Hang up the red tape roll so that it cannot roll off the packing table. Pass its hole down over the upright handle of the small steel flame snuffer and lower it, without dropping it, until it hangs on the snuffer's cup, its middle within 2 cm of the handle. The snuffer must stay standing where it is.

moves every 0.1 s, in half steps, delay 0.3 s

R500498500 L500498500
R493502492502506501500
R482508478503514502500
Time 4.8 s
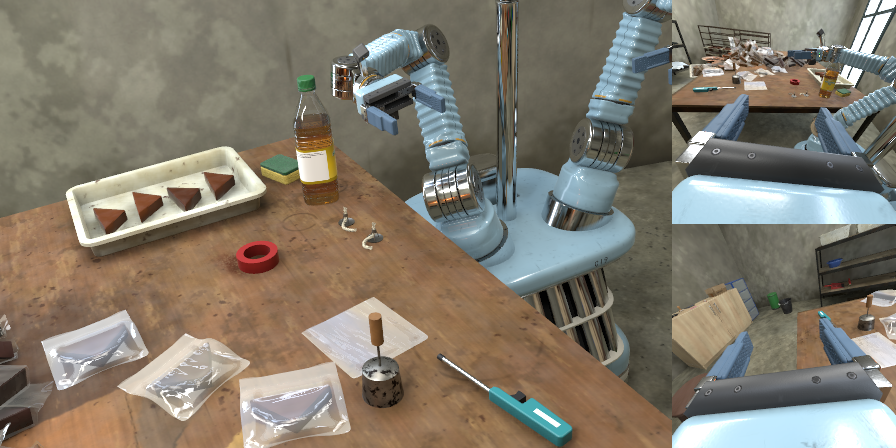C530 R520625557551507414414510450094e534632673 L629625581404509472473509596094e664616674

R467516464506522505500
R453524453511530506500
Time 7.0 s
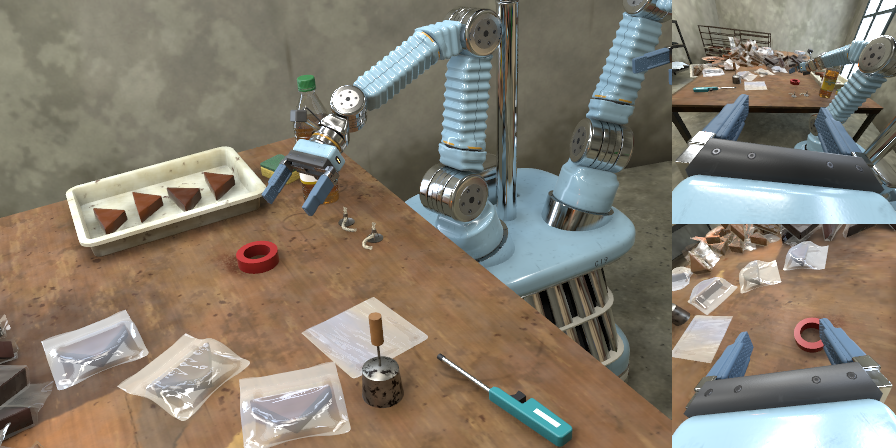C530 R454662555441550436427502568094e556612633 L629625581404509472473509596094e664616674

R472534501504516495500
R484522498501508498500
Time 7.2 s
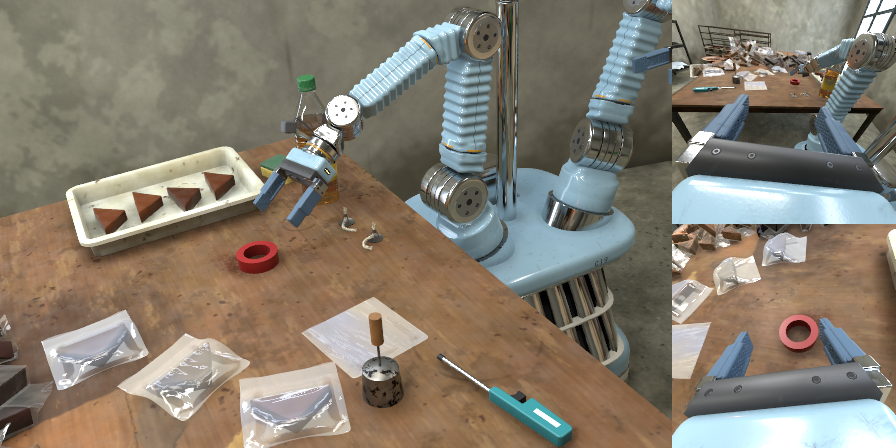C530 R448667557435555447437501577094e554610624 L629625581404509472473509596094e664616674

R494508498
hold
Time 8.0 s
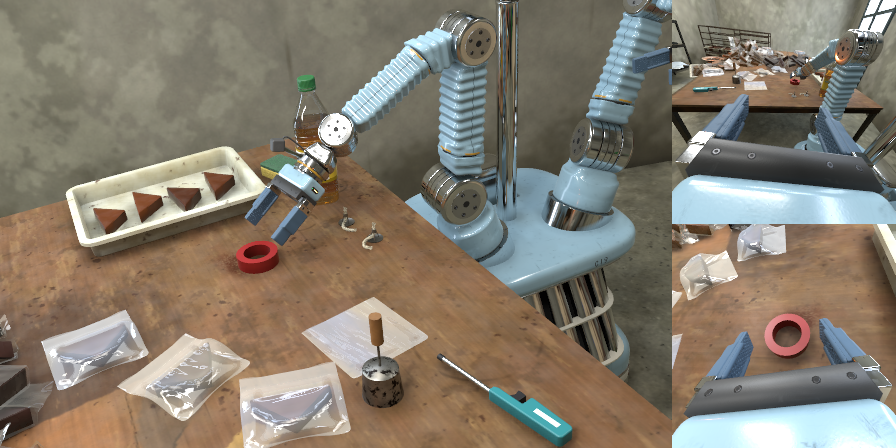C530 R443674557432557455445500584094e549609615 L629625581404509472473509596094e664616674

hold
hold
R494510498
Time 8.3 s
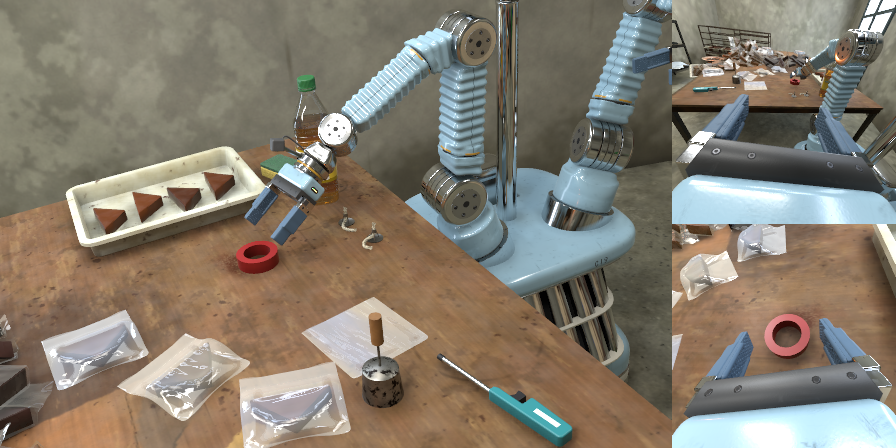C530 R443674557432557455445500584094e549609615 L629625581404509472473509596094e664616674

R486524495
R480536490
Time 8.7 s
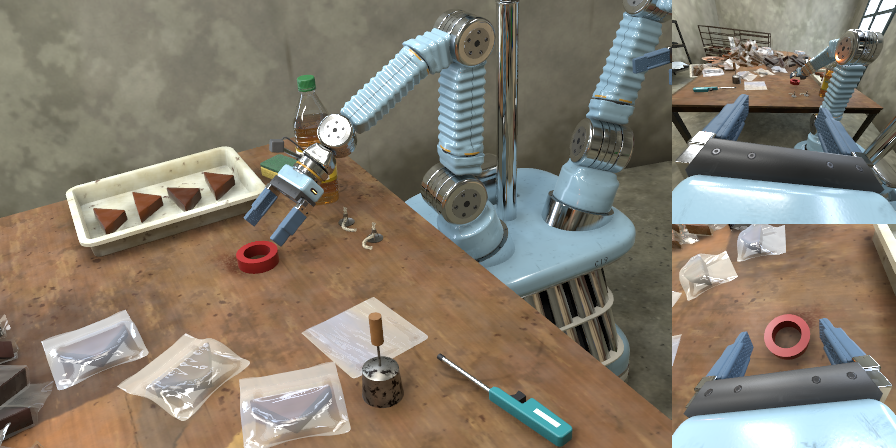C530 R442675556432557455445500584094e548609615 L629625581404509472473509596094e664616674

R486524492
R491514495
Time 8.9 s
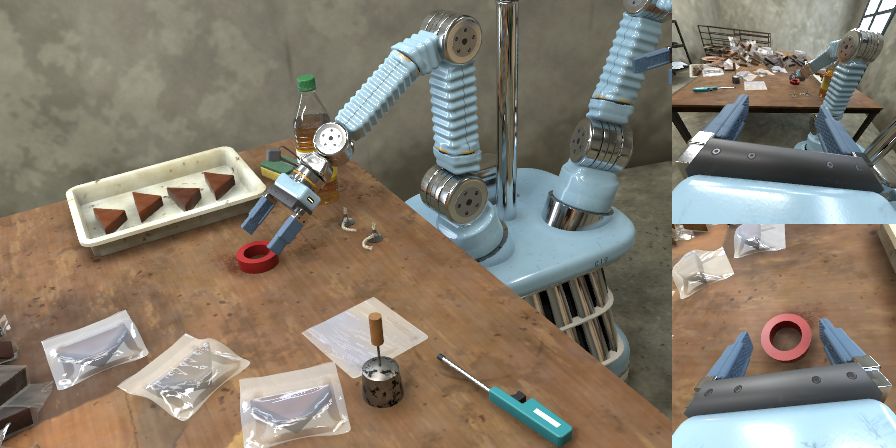C530 R440679555432557455445500584094e542609617 L629625581404509472473509596094e664616674

R497508498
R498502499
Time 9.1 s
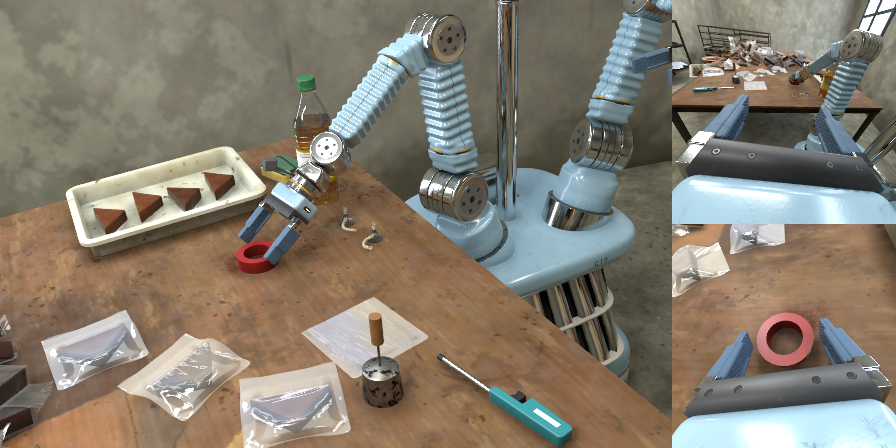C530 R438683554432557455445500584094e535609620 L629625581404509472473509596094e664616674

hold
hold
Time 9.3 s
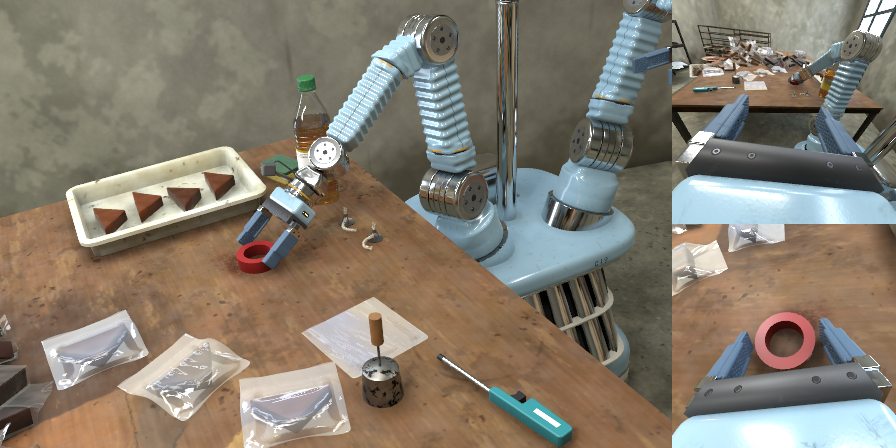C530 R437685553432557455445500584094e532610621 L629625581404509472473509596094e664616674

R499496502500500500474
hold
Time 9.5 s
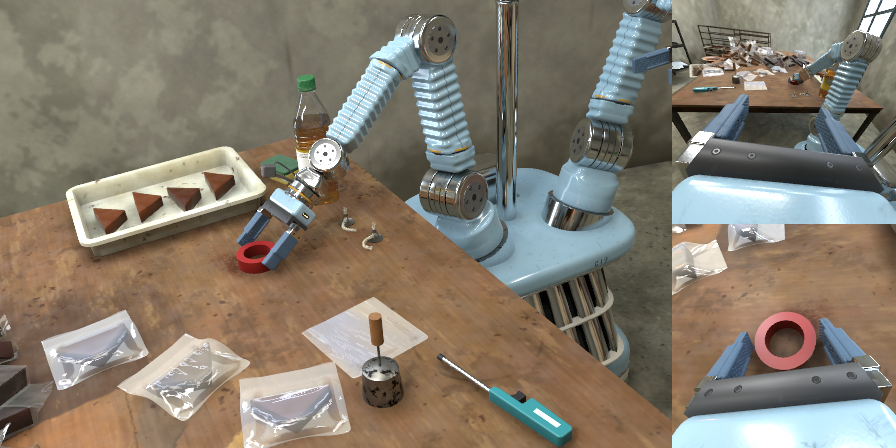C530 R437685553432557455445500584094e531610622 L629625581404509472473509596094e664616674

hold
R502498501
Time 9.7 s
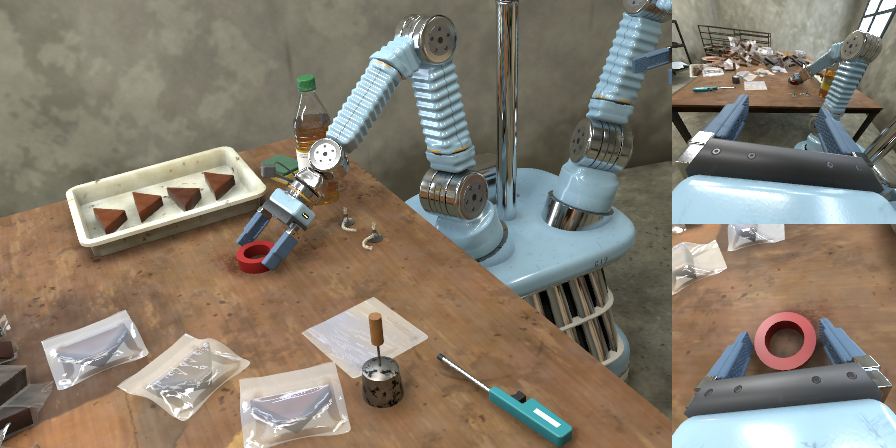C530 R437685553432557455445500584093e531610622 L629625581404509472473509596094e664616674

hold
hold
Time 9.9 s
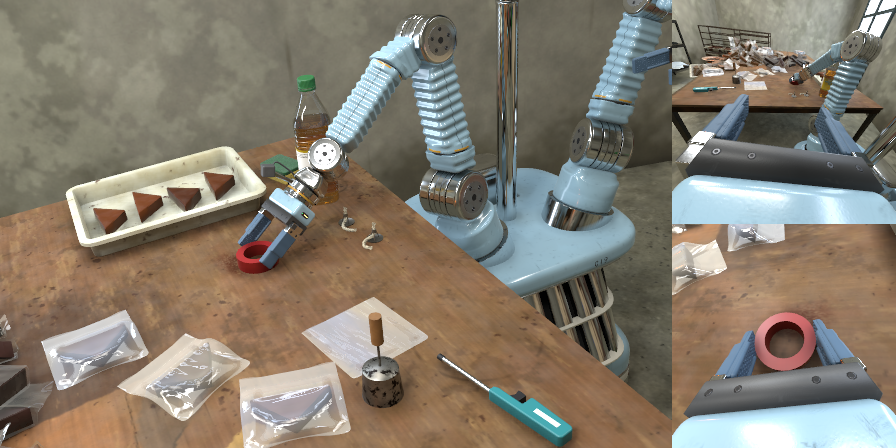C530 R437685553432557455445500584077e531610622 L629625581404509472473509596094e664616674

hold
R501474498500496500500
R506450489500492500500
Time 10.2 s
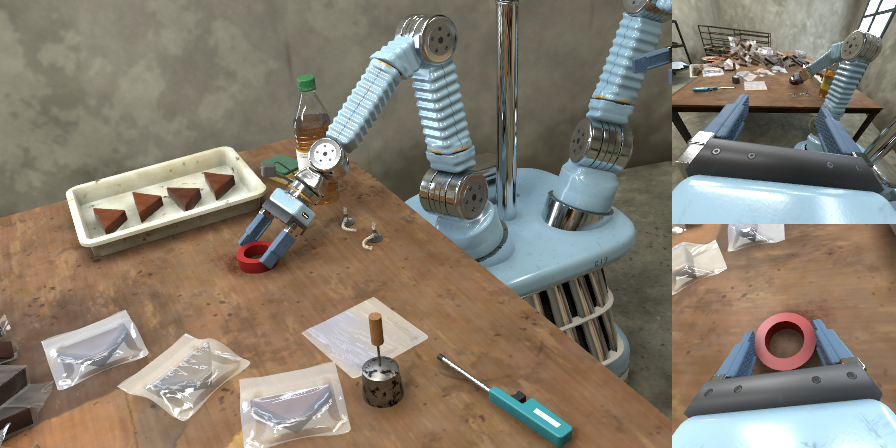C530 R437685553431557455445500584077e531610622 L629625581404509472473509596094e664616674

R515426474500480500500
R524418456500468500500
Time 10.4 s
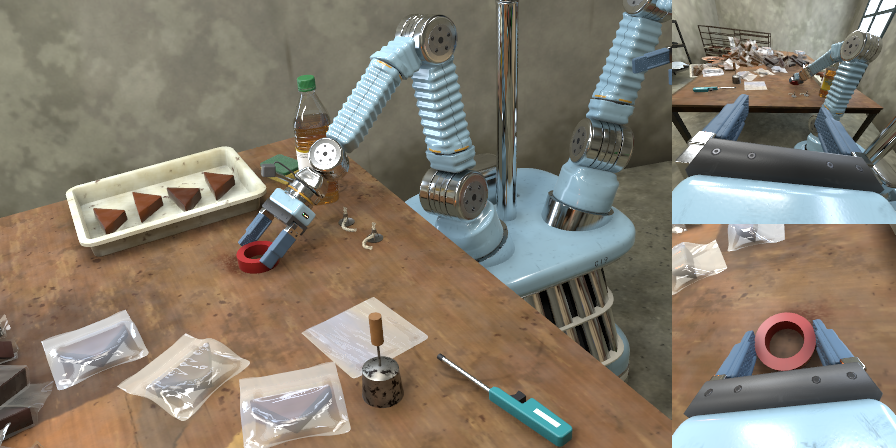C530 R437685553432557455445500583077e531610622 L629625581404509472473509596094e664616674

R536420437500462500500
R541434423500462500500
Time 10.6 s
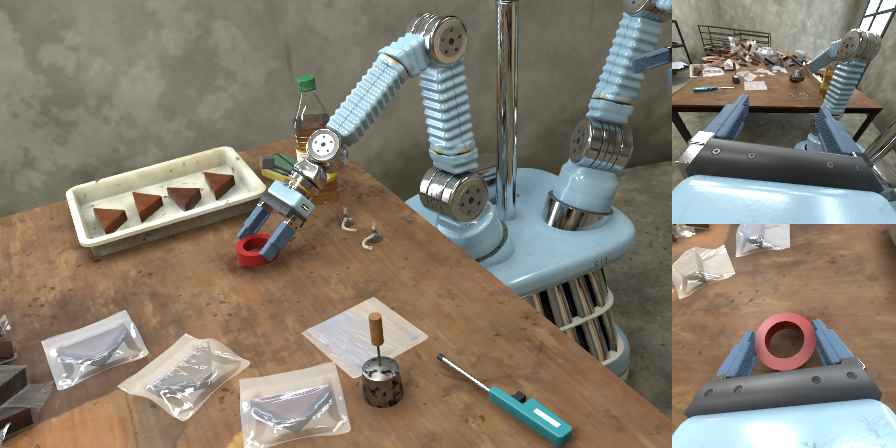C530 R438679551433557452442500581077e536609618 L629625581404509472473509596094e664616674

R546450414500462500500
R550460409497460500500
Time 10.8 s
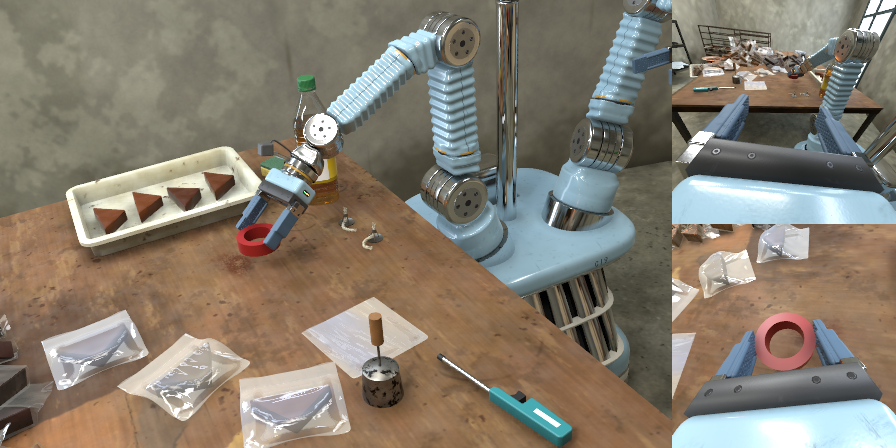C530 R441670546440558445432500573077e541609615 L629625581404509472473509596094e664616674

R554466408497460500500
R552466409498462499500
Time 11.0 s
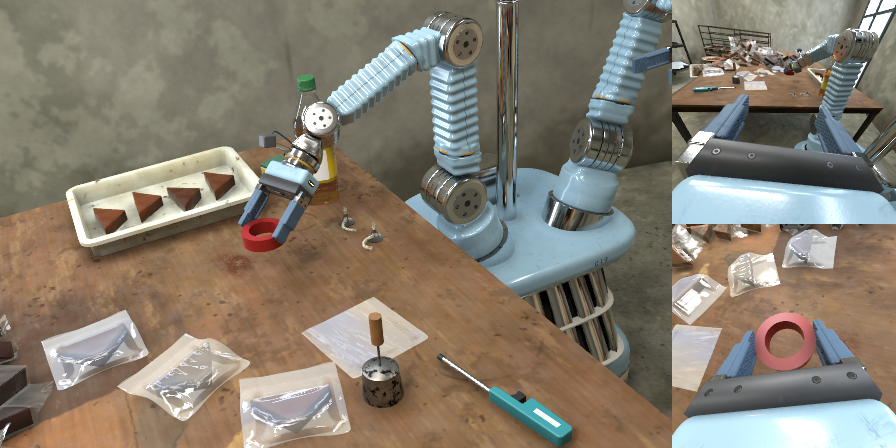C530 R445665538448558437423499564077e542609614 L629625581404509472473509596094e664616674

R551466411498462499500
R552464409497460500500
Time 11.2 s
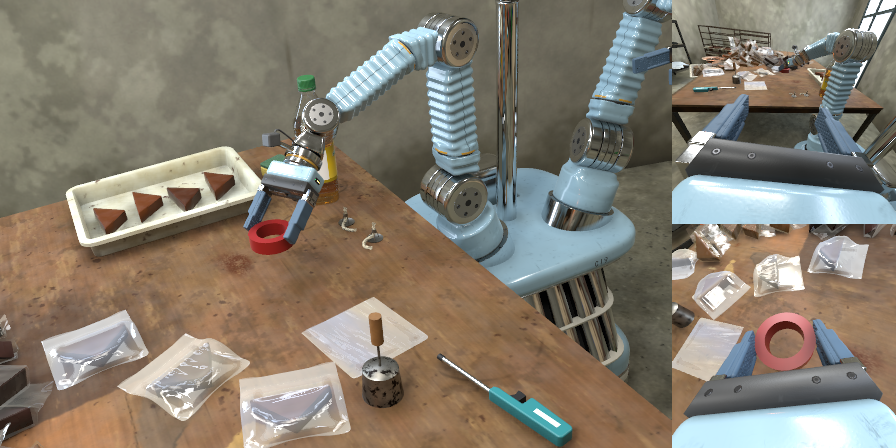C530 R451661528457558430415500552077e540609614 L629625581404509472473509596094e664616674

R553466412499460502500
R553466412500462500500
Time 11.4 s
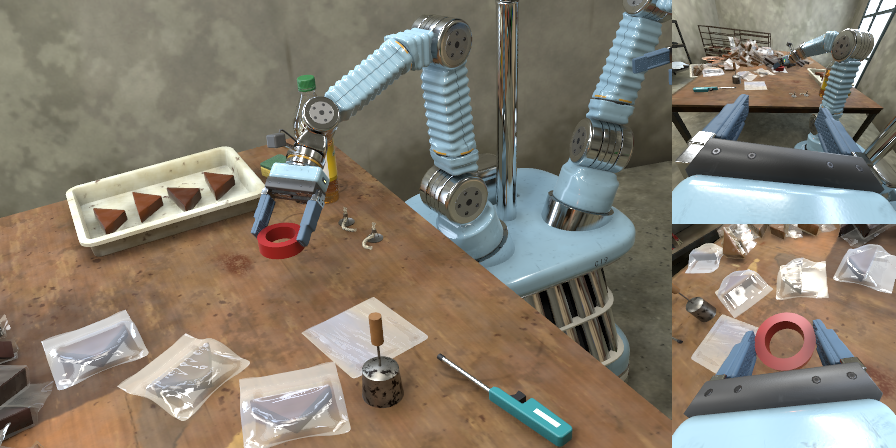C530 R456658519467558425408500540077e537609613 L629625581404509472473509596094e664616674

R553466412498462499500
R552466414498462499500
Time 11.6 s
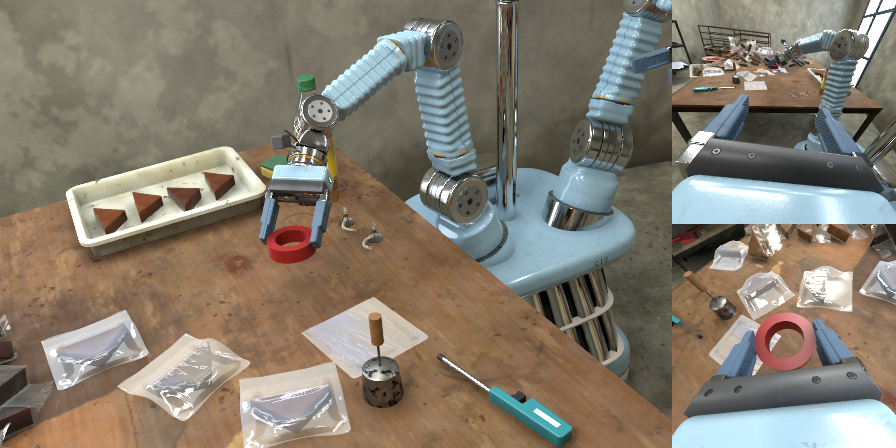C530 R461655509478558421404500527077e532609611 L629625581404509472473509596094e664616674

R553468415497462500500
R554472413497464500500
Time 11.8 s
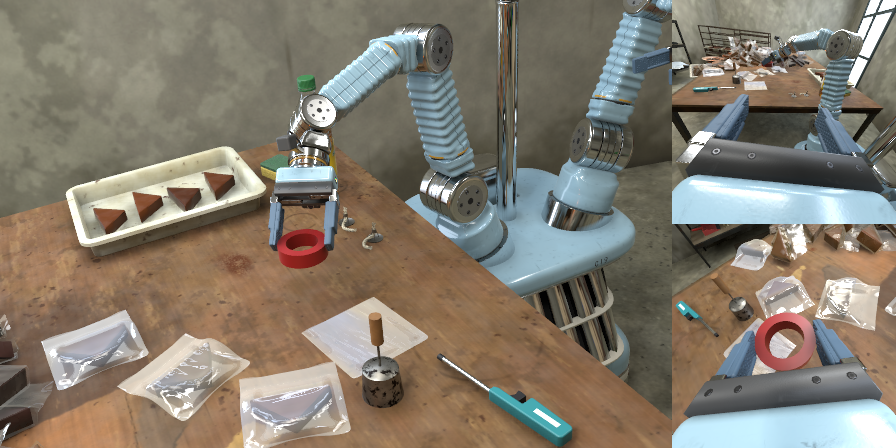C530 R467652500489558419401500513077e527610608 L629625581404509472473509596094e664616674

R552476409498478499500
R551480405498490499500
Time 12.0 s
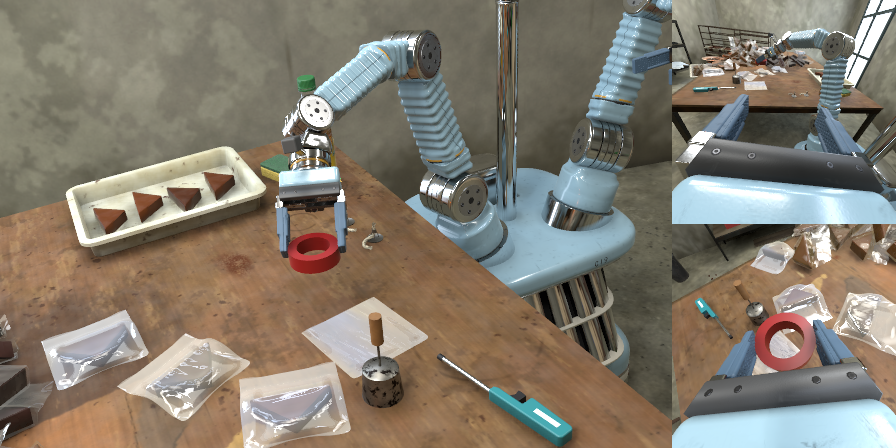C530 R472649491501558419400500500077e521612604 L629625581404509472473509596094e664616674

R549486407
R548492408
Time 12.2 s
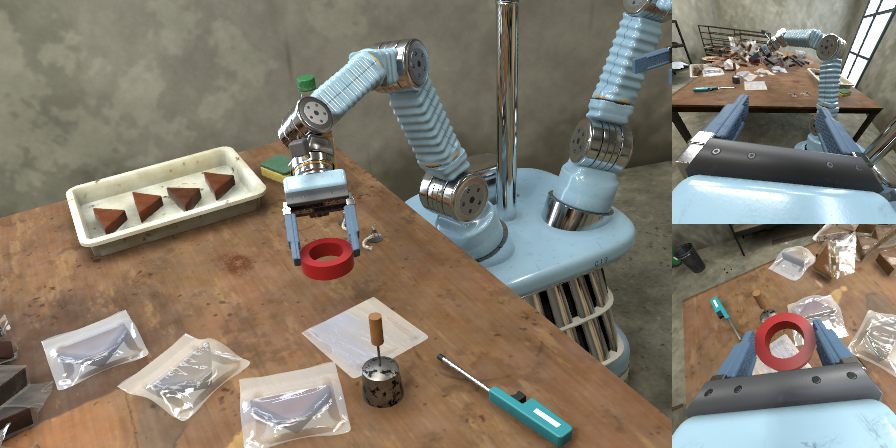C530 R478646482510558419401500488077e515615599 L629625581404509472473509596094e664616674

R544496417
R536500434
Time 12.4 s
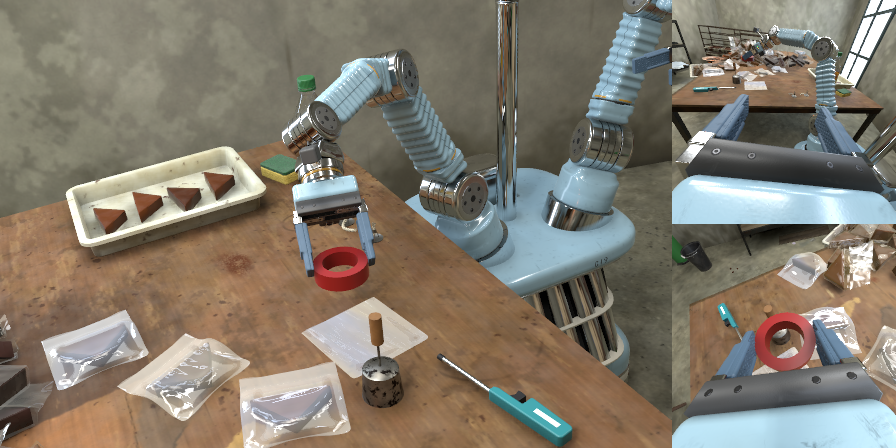C530 R483645472512558420401501485077e509618593 L629625581404509472473509596094e664616674

R525498458
R513498480
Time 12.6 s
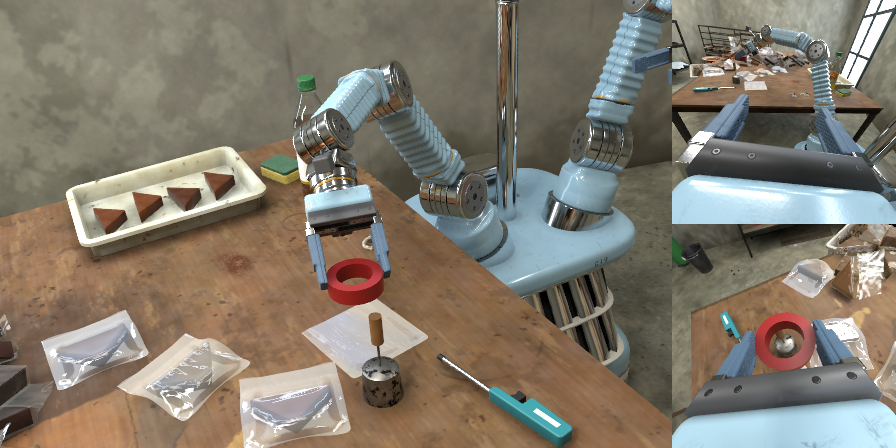C530 R488645462513558419401501485077e506622586 L629625581404509472473509596094e664616674

hold
hold
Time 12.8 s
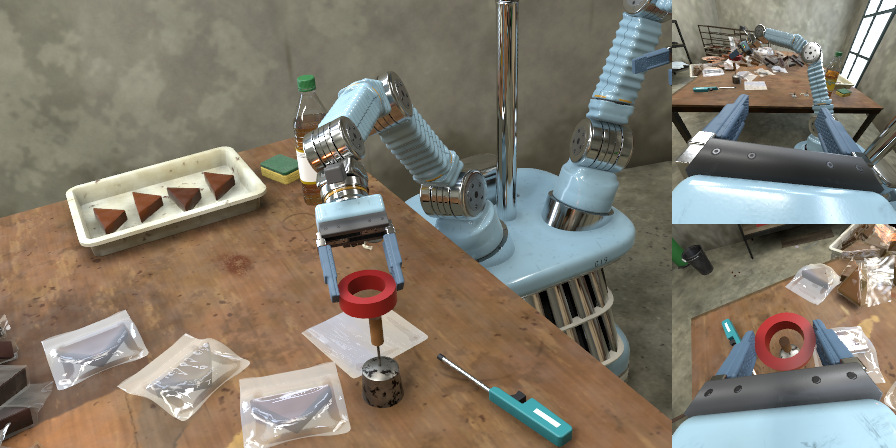C530 R491645456512558419401501485077e504625580 L629625581404509472473509596094e664616674

hold
hold
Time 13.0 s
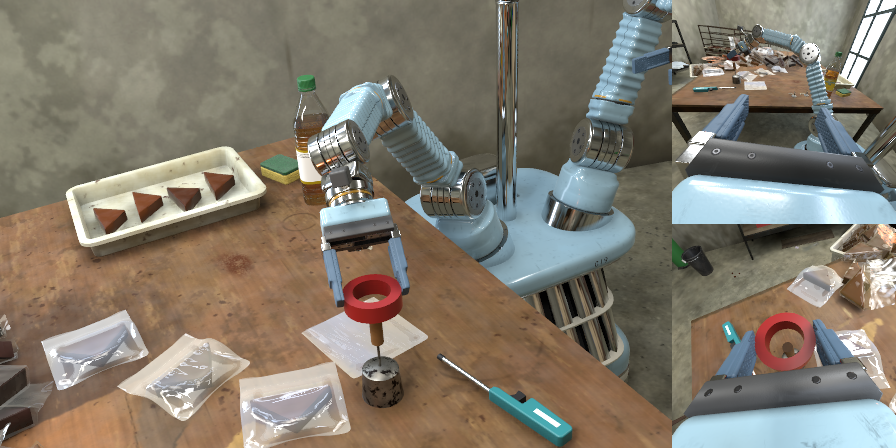C530 R492646454512557419401501485077e504626578 L629625581404509472473509596094e664616674

hold
R500494503
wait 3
R500510503
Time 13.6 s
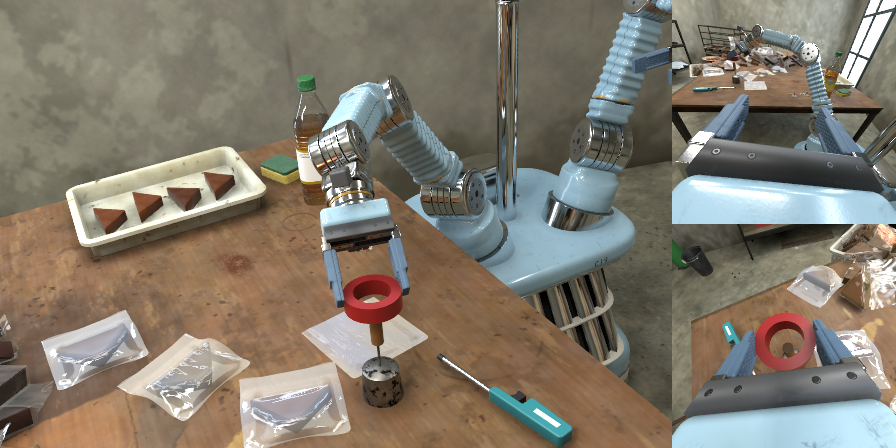C530 R492645454512557419401501486077e504626578 L629625581404509472473509596094e664616674

R500528503
R500550503
R502564501e488502509
